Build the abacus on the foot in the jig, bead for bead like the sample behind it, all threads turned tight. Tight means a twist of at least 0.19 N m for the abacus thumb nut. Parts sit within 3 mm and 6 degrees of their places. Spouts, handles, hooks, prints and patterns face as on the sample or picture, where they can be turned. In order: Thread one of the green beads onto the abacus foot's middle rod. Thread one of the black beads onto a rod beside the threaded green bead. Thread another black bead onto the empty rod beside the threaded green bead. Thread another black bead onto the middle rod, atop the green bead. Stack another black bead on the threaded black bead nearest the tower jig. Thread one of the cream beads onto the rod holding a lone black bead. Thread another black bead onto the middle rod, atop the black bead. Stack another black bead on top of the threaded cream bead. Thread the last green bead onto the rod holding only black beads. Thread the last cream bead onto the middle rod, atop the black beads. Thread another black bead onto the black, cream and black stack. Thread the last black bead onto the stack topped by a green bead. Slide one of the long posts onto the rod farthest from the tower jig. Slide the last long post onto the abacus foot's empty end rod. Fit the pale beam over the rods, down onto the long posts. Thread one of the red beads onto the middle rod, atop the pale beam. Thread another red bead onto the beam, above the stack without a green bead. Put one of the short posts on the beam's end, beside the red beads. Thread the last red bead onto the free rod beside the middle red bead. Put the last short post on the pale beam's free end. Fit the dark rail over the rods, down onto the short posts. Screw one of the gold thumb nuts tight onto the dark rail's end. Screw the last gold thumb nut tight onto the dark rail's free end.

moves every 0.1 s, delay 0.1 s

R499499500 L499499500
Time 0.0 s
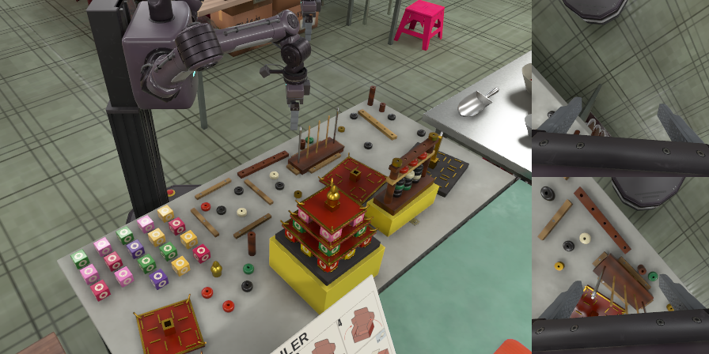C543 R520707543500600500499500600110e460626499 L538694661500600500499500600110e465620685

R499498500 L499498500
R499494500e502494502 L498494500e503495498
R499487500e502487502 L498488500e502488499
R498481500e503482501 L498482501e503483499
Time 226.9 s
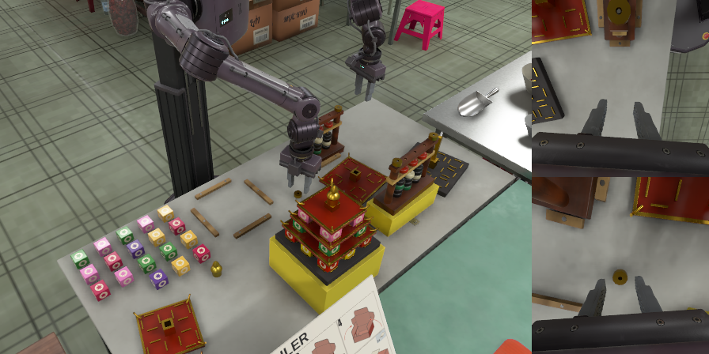C543 R524740499500600500586500448041e463627491 L579709576500600500444500583038e556605640

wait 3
L499499501
hold
hold
R499507501
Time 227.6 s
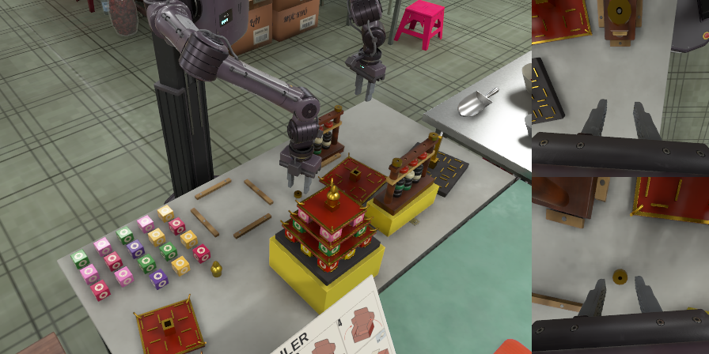C543 R524740499500600500586500448041e463627491 L579709576500600500445500583038e556605640

R499515501
R499517501
R499513501e503515502
R499507501e500512501 L499499501
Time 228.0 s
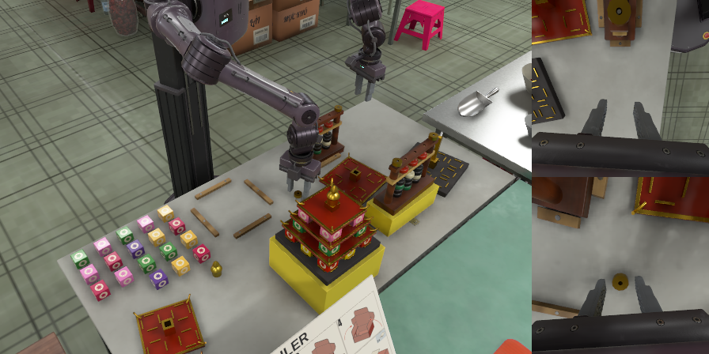C543 R524745499500600501586501448041e465630492 L579709576500600500445500583038e556605640

Re501506501
hold
R499499501
R499499501499500500460
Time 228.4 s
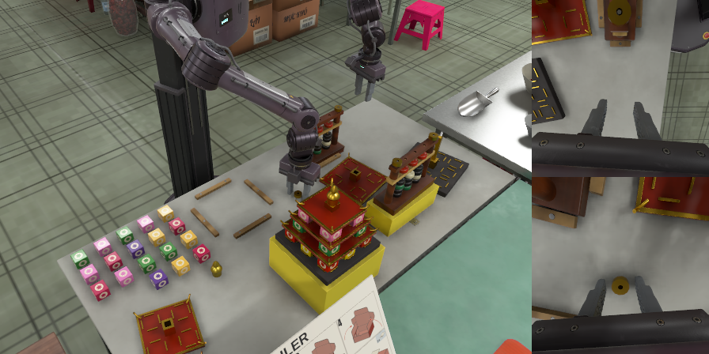C543 R524747499500600500586500448041e464633492 L579709576500600500445500583038e556605640

hold
hold
hold
hold
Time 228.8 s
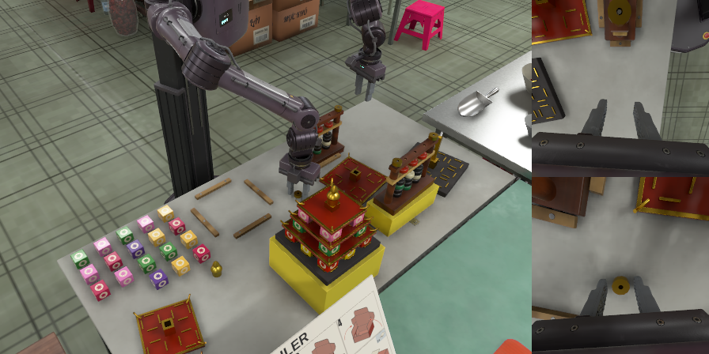C543 R524747499500600500586500448031e464633492 L579709576500600500445500583038e556605640

hold
hold
hold
R500488502
R499475504
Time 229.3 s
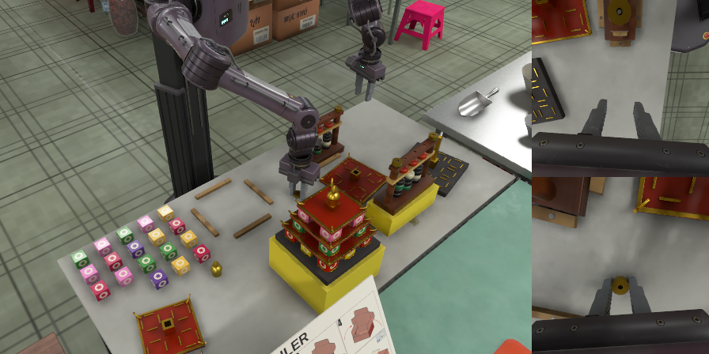C543 R523747500500600500586500448023e464633492 L579709576500600500445500583038e556605640

R499462509500499500500
R499454515
R499450519500499500500
R499451520
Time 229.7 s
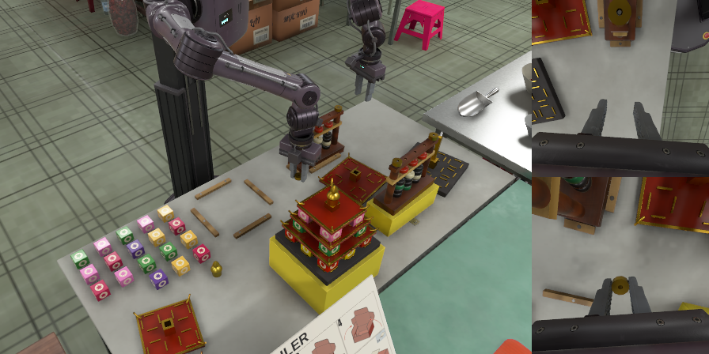C543 R524730504500600500586500449023e460625490 L579709576500600500445500583038e556605640

R500452523
R501453525500499501500
R502455529e506474508
R502459532500499500500e509470512
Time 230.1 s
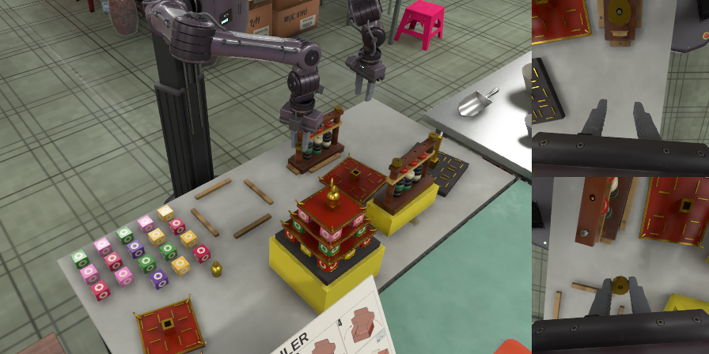C543 R524711512500600499587500450023e458616490 L579709576500600500445500583038e556605640

R502468535e511474513
R502479536e515479515
R502490530e515487513
R502498521501499500500e512496508
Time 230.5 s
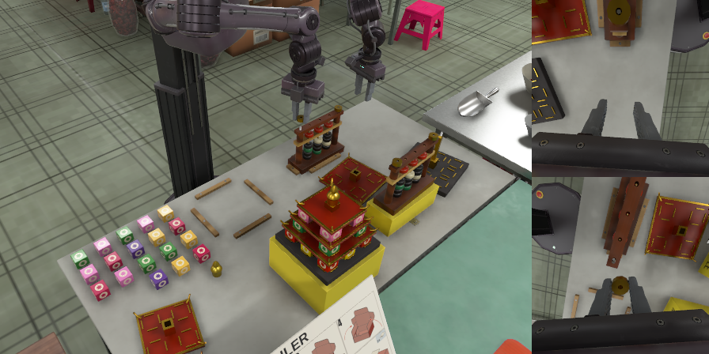C543 R525698527500600499587500451023e462604496 L579709576500600500445500583038e556605640

R500501512
hold
hold
R499499500
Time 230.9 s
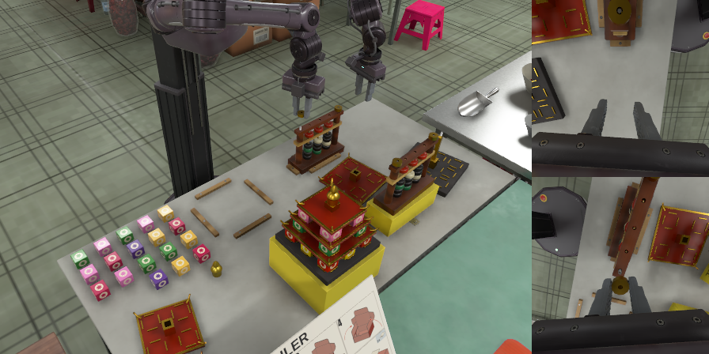C543 R526697533500600500587500452023e465603498 L579709576500600500445500583038e556605640

hold
hold
R499507501
R498513502
R498515502
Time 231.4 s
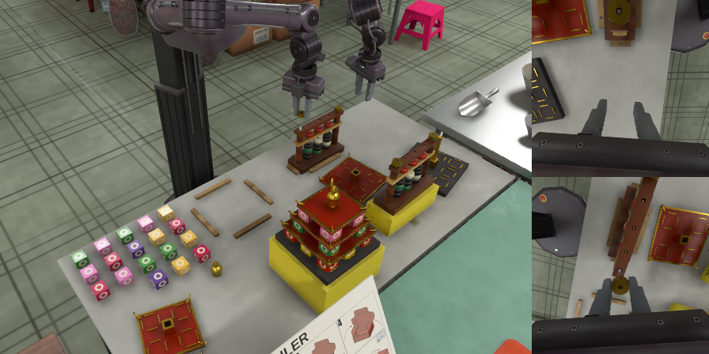C543 R526698533500600500588500452023e465604498 L579709576500600500445500583038e556605640

R499514501
R499510500
R499506500
R499504501
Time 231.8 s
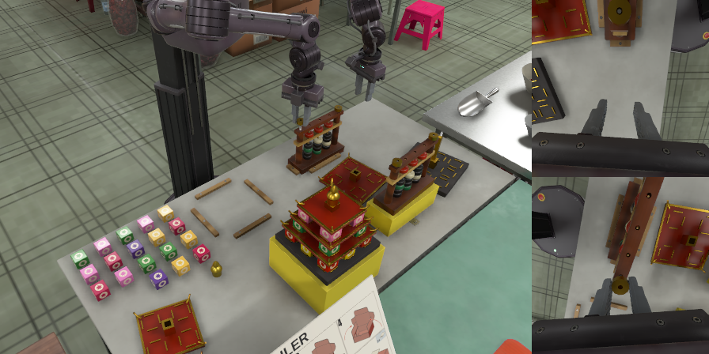C543 R526705533500600500587500452023e467607497 L579709576500600500445500583038e556605640

R499503501
R499503501
R499503501
hold
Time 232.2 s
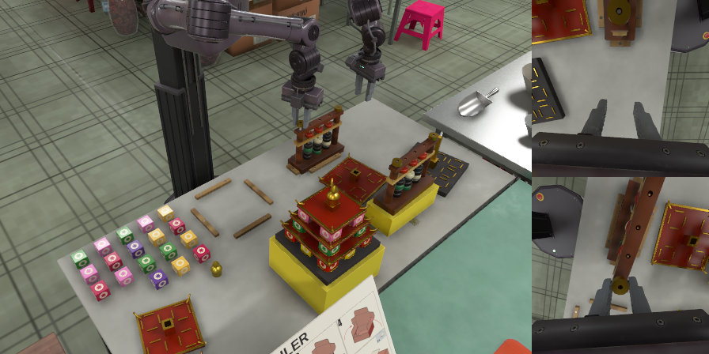C543 R525707533500600500588500452023e467608497 L579709576500600500445500583038e556605640

hold
hold
R499502501
R499504501
R499503501
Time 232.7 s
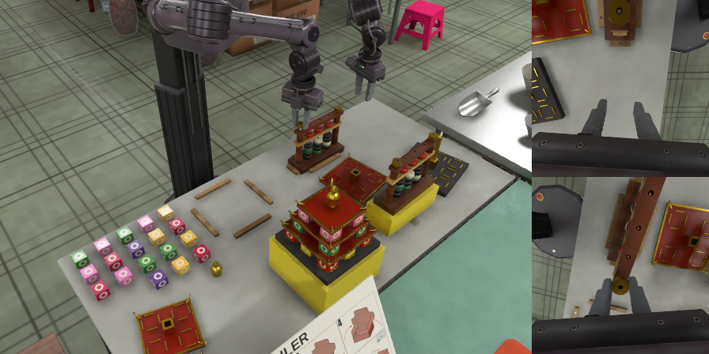C543 R525707533500600500587500452023e467608497 L579709576500600500445500583038e556605640

R499501501500504500500
R499500501500522500500
R499500501500542500500
R499500501500550500500
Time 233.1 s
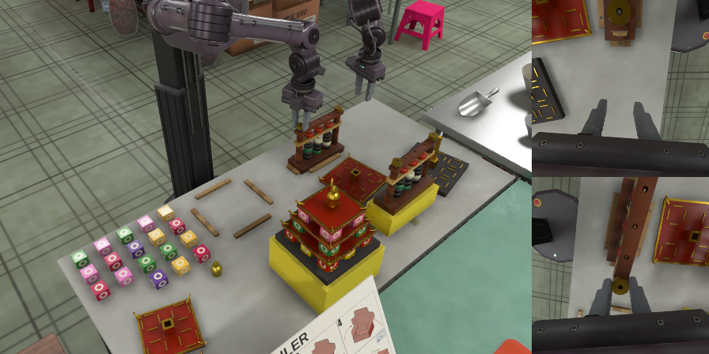C543 R525708533500600500584500446023e467610497 L579709576500600500445500583038e556605640

R499500501500552500500e502509499
R499500501500552500500e502501501
R499500501500552500500e503499502
R499500501500552500500
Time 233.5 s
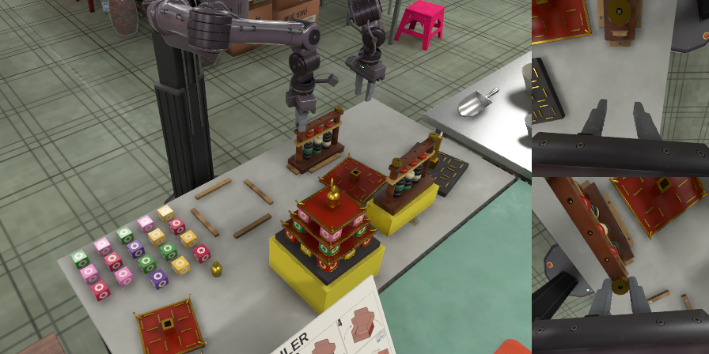C543 R525708533500600500524500403023e467612496 L579709576500600500445500583038e556605640

R499500501500552500500e502501501
R499500501500552500500e503497503
R499500501500552500500
R499500501500552500500e502501501
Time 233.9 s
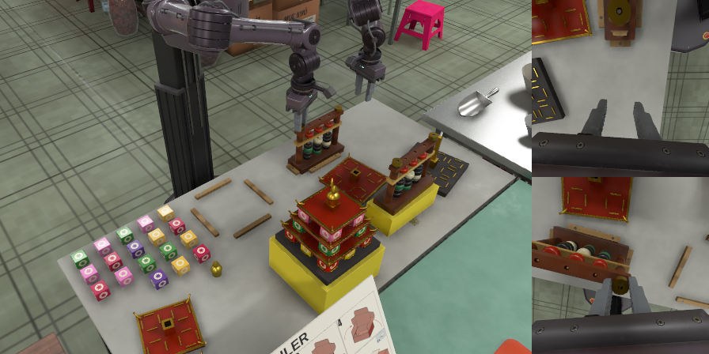C543 R525709533500600500440500420023e467612496 L579709576500600500445500583038e556605640

R499500500500552500500
R499500501500553500500e502501501
R499500500500553500500e502497502
R499500501500552500500
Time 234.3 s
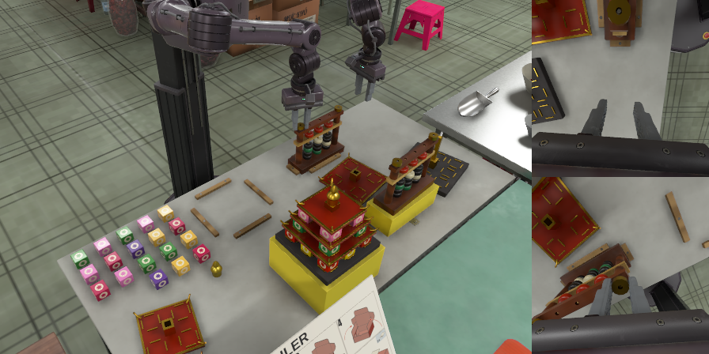C543 R525709533500600500403500476023e467613496 L579709576500600500445500583038e556605640

R499500501500552500500e502505500
R499500501500552500500e503499502
R499500501500552500500
R499500501500552500500e502500501
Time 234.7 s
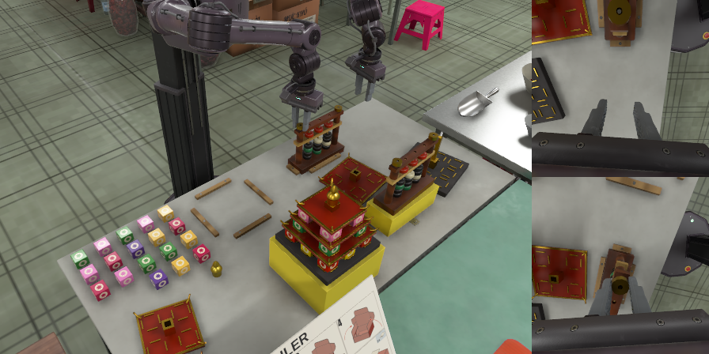C543 R526709533500600500420500561023e467613496 L579709576500600500445500583038e556605640

R499500501500552500500e503497503
R499500501499552500500
R499500501500552500500
R499500501500552500500e502500501
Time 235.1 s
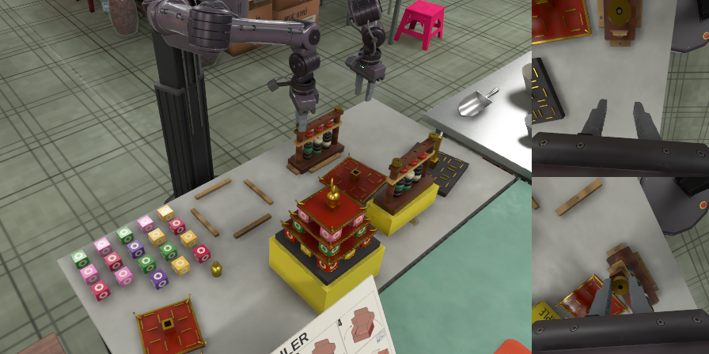C543 R526709533500600500487500599023e467613496 L579709576500600500445500583038e556605640

R499500501500548500500
R499500501500530500500
R499500501500511500500e502500501
hold
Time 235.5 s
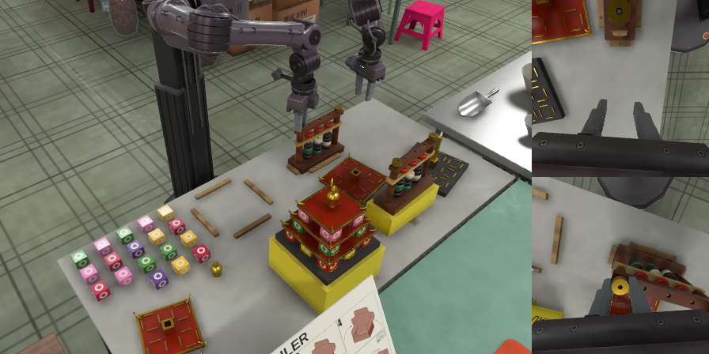C543 R526709533500600500547500588023e467614495 L579709576500600500445500583038e556605640

hold
R499500501500500500510
R499500501500500500509
hold
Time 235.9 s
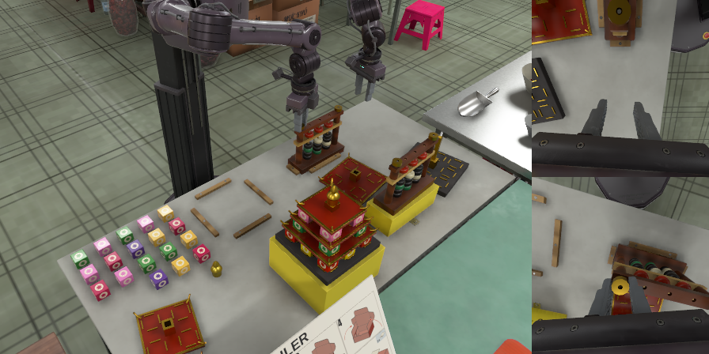C543 R526709533500600500551500586023e467613496 L579709576500600500445500583038e556605640

hold
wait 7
R498500500
hold
hold
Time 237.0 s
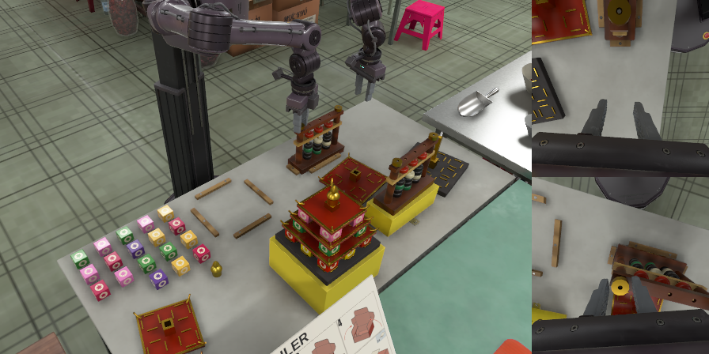C543 R525709533500600500551500586032e467613496 L579709576500600500445500583038e556605640

R499499501
R499499501500496500500
R499499501500478500500
R499499501500458500500
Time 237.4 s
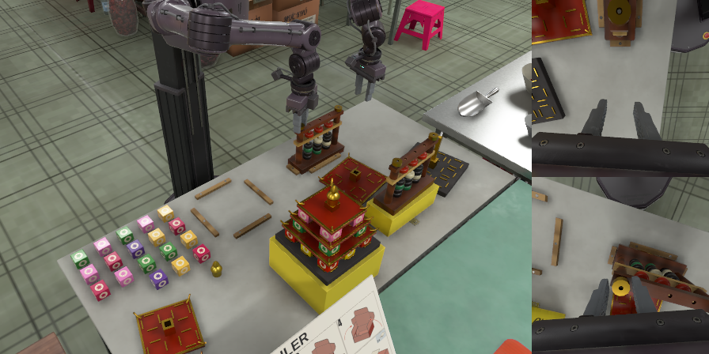C543 R525709533500600500545500589032e467613496 L579709576500600500445500583038e556605640

R499499501500449500500e504491505
R500499500500447500500
R500499500500447500500e504489506
R499499501500447500500
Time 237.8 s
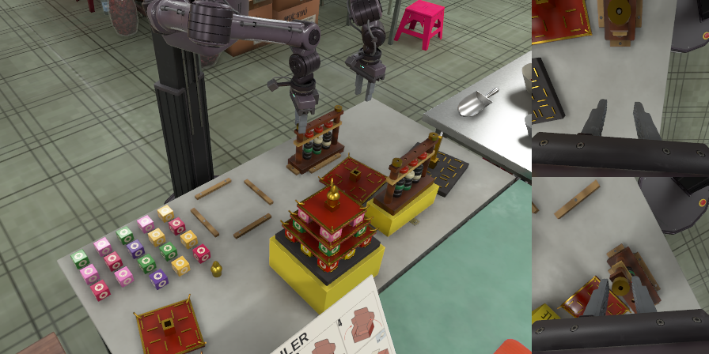C543 R525709533499600500471500596032e468610497 L579709576500600500445500583038e556605640

R499499501500446499500e503489506
R499499500500446500500
R499499500500447500500
R499500501500447500500e504491507
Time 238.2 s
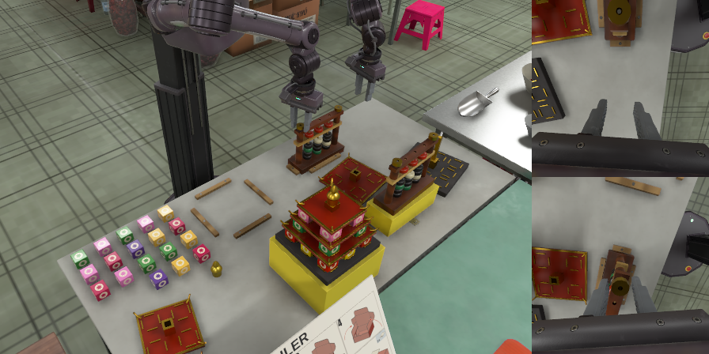C543 R525709533499600500411500545032e468605499 L579709576500600500445500583038e556605640

R499500501500447500500e503496504
R499499501500447500500
R499499500500447500500e502500501
R499499501500447500500
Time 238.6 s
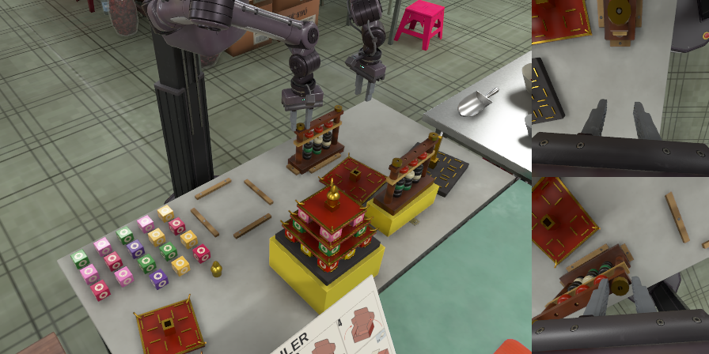C543 R525709533499600500406499466032e469602501 L579709576500600500445500583038e556605640

R499499501500447500500e501504499
R499499501500447500500
R499500500500448500500e502500501
R499499500500447500500e501502499
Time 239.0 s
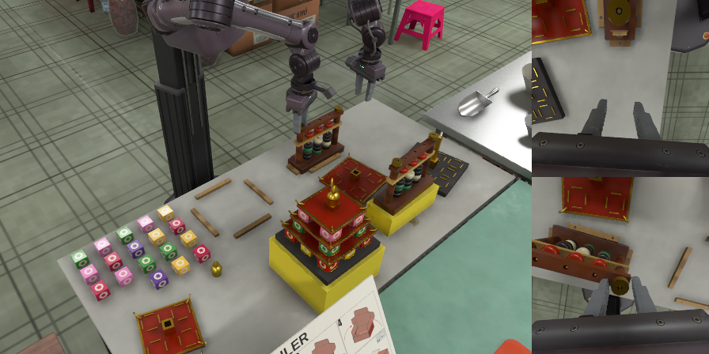C543 R525709533499600500459500409032e469602501 L579709576500600500445500583038e556605640

R499499501500447500500
R499500501500447500500e502501501
R499499501500447500500
R499499501501447500500e501504499
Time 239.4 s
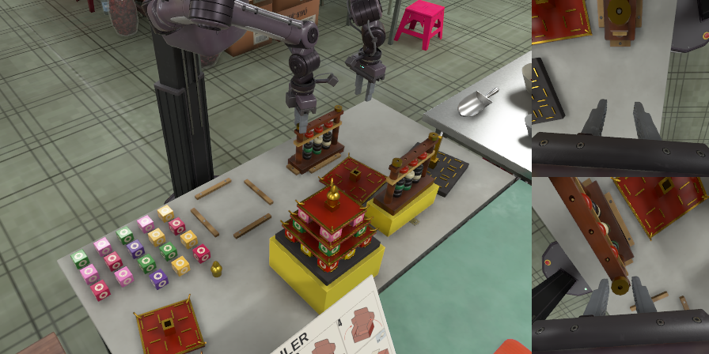C543 R525709533500600500537500407032e469602501 L579709576500600500445500583038e556605640

R500499501500446500500
R499500500500447500500e502503500
R499499501500447500500e502503500
R499500501500451500500
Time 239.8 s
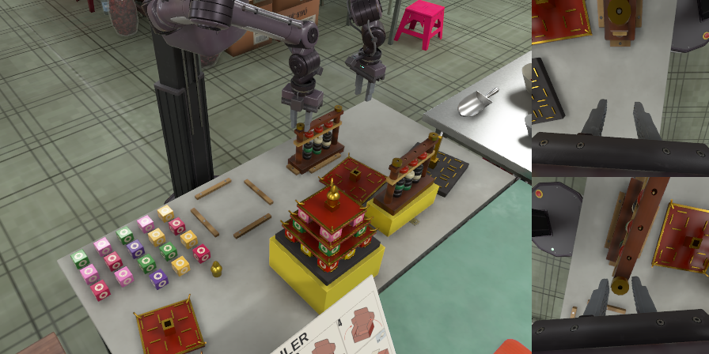C543 R525709533500600500593500462032e469602501 L579709576500600500445500583038e556605640

R499499500500469500500
R499499501500489500500
hold
hold
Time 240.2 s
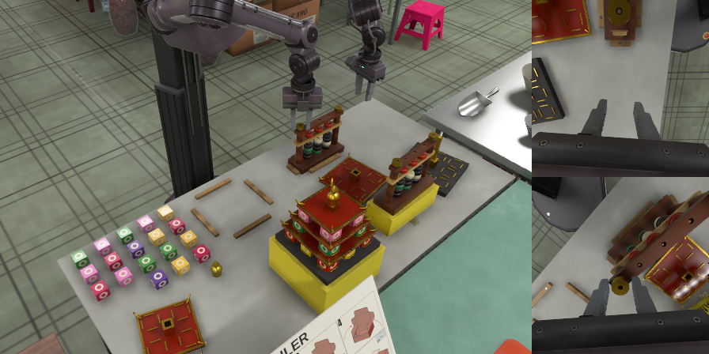C543 R525709533500600500600500499032e469601502 L579709576500600500445500583038e556605640

R499499500500500500468
hold
hold
hold
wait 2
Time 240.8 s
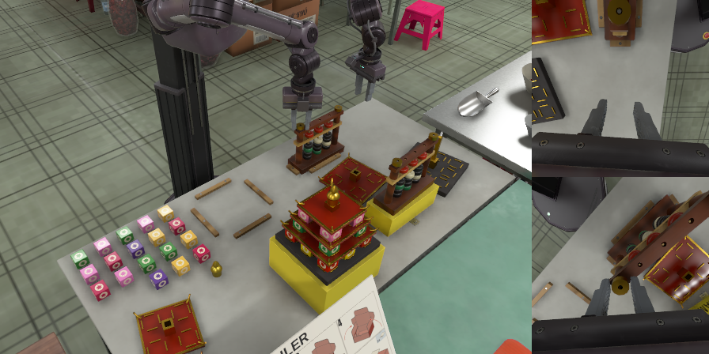C543 R525709533500600500600500500024e469601502 L579709576500600500445500583038e556605640

hold
hold
R499500501500523500500
R499500501500545500500
R499500501500552500500
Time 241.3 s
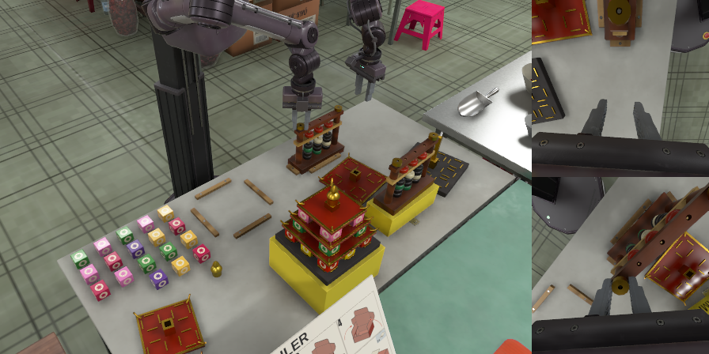C543 R525709533500600500600500495023e469602501 L579709576500600500445500583038e556605640

R499500501500553500500
R499500501500554500500e500510496
R499500500500554500500
R499500500500553500500
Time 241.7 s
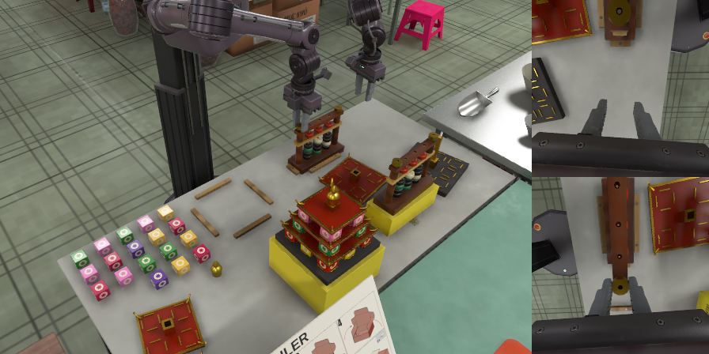C543 R525709533500600500558500419023e468607498 L579709576500600500445500583038e556605640

R499500500500553500500
R499500500499554500500
R499500500499554500500e502510498
R499500500500553500500e501505499
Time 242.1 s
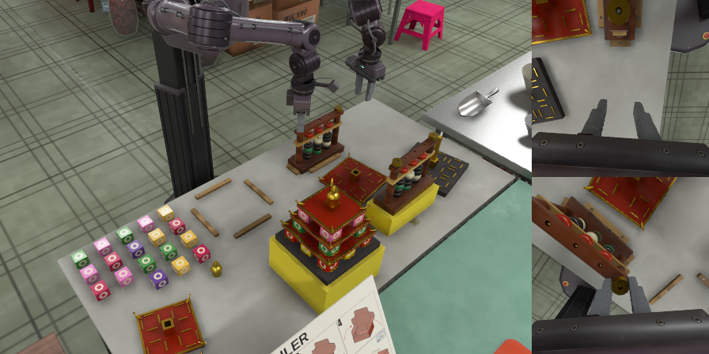C543 R525709533500600500481500402023e467612496 L579709576500600500445500583038e556605640

R499500500500553500500e502498502
R499500500499553500500
R499500500499553500500e502500501
R499500500500554500500e503499502
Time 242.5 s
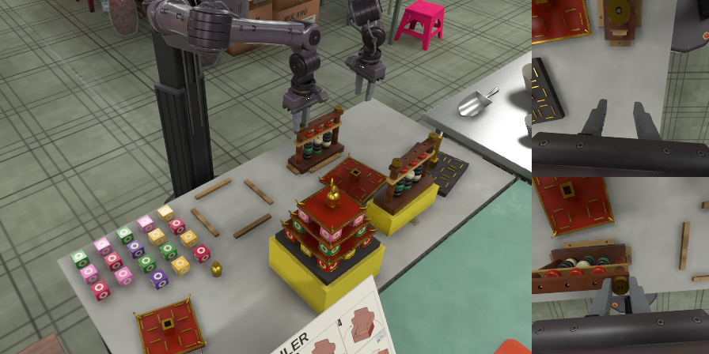C543 R525709533500600500416500445023e467613496 L579709576500600500445500583038e556605640

R498500500500554500500
R498500500499554500500e502500501
R499500500500553500500e503497503
R499500500500553500500
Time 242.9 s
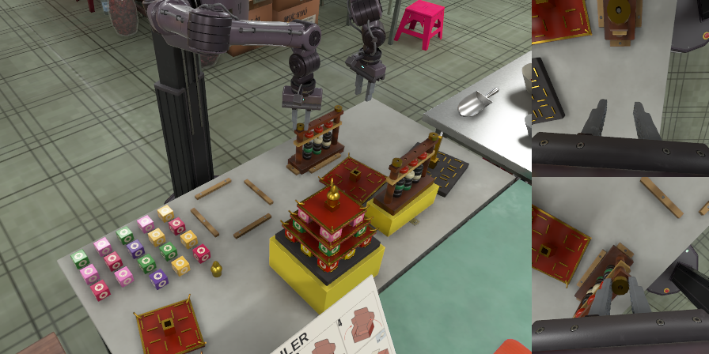C543 R526709533500600500401500513023e467613496 L579709576500600500445500583038e556605640

R498500500500553500500e503500502
R498500501500554500500
R498500501499553500500e503503501
R499500501500553500500e502497502
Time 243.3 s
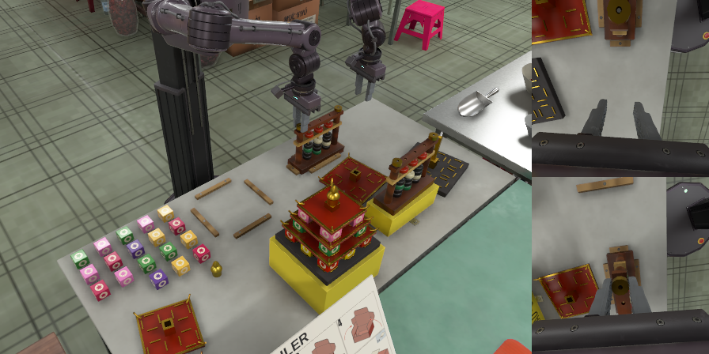C543 R525709533500600500450500586023e467613496 L579709576500600500445500583038e556605640

R499500501500553500500
R499500501500553500500
R499500501500550500500e502509499
R499500501500531500500
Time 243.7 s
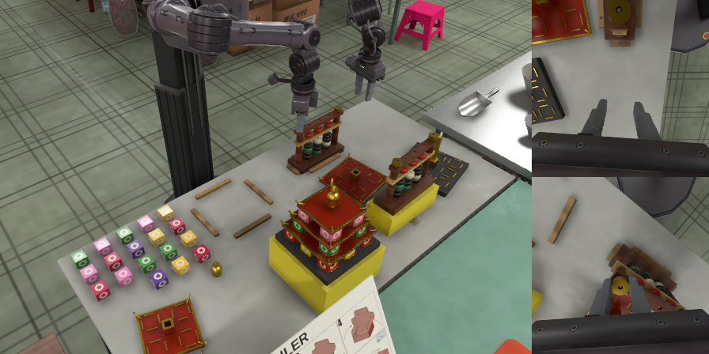C543 R525709533500600500527500596023e467615495 L579709576500600500445500583038e556605640

R499500501500511500500
hold
hold
R499500501500500500510
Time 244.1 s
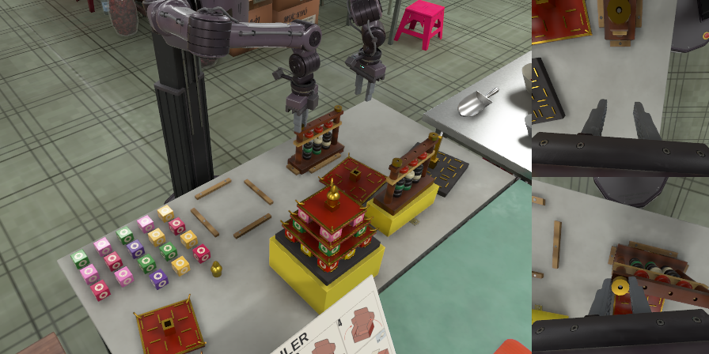C543 R525709533500600500553500585023e467616495 L579709576500600500445500583038e556605640

R499500501500500500509
hold
hold
hold
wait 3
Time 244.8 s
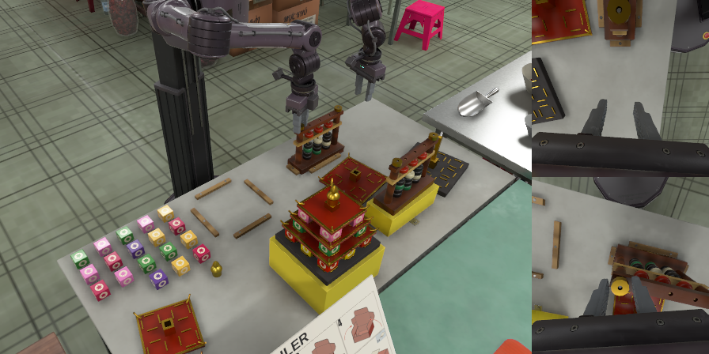C543 R525709533500600500553500585032e467616495 L579709576500600500445500583038e556605640

R499499501500477500500
R499499501500455500500e503491504
R499499500500448500500
R499499501500447500500
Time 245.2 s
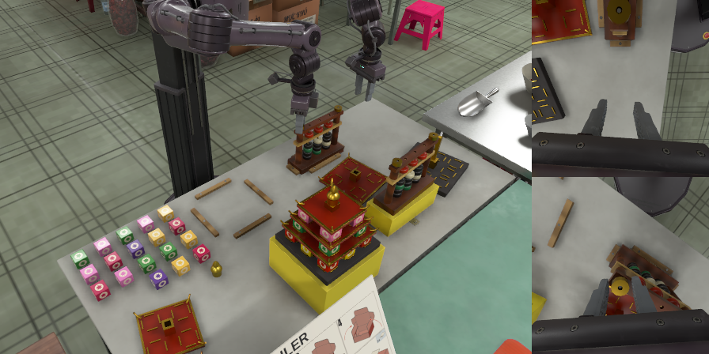C543 R525709533500600500513500599032e467614496 L579709576500600500445500583038e556605640

R499499501500447500500e503491504
R499499500500447500500
R499499500500447500500e504489506
R499499501500447500500
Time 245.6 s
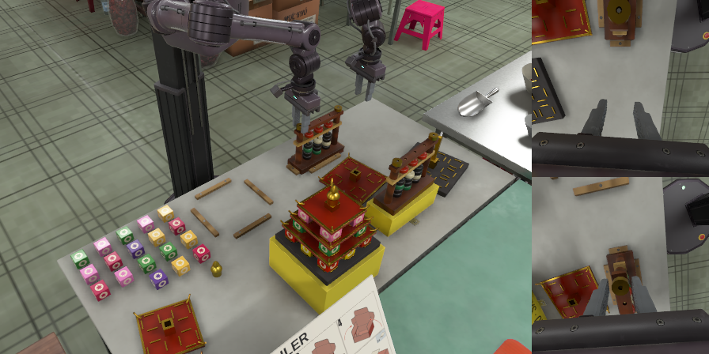C543 R525709533499600500445500584032e468610497 L579709576500600500445500583038e556605640

R499499501500447499500
R499500501500447500500e503490506
R499500501500447500500
R500499501500447500500
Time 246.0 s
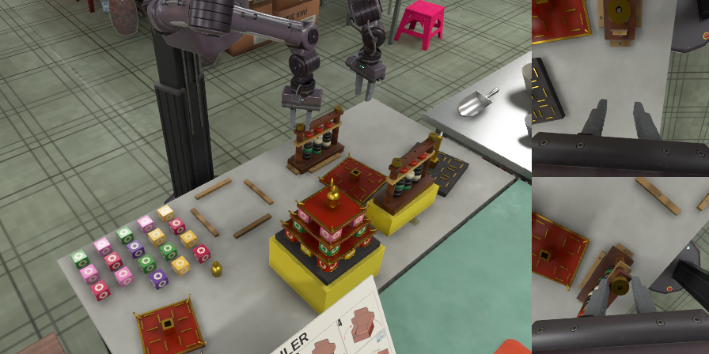C543 R525709533500600500402500519032e468605499 L579709576500600500445500583038e556605640

R499499500500447500500e503495504
R499499500500447500500
R499499501500447500500e501503499
R499499501500447500500
